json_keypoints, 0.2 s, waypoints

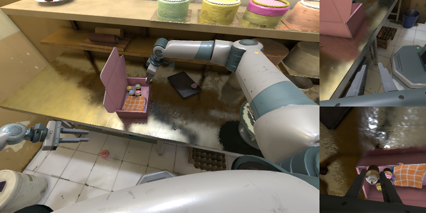R 731 -63 125, 25 26 -93, -86 51 -9, 41. L 445 335 38, 10 -70 -70, -99 -14 0, 33. Base. Head -12 54. Camera 127 -13 662, 57 -12 -81, -20 -98 0
{"right": {"points": [700.3, -94.7, 236.6, 756.9, -79.0, 127.6, 704.5, -47.9, 122.0]}, "left": {"points": [433.3, 419.7, 122.4, 418.9, 331.7, 37.8, 471.7, 339.1, 37.9]}, "base": [0.0, 0.0, 0.000], "head": [-0.201, 0.948]}

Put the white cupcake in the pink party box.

{"right": {"points": [709.6, -75.2, 233.8, 764.7, -54.8, 124.8, 709.9, -29.7, 118.7]}}
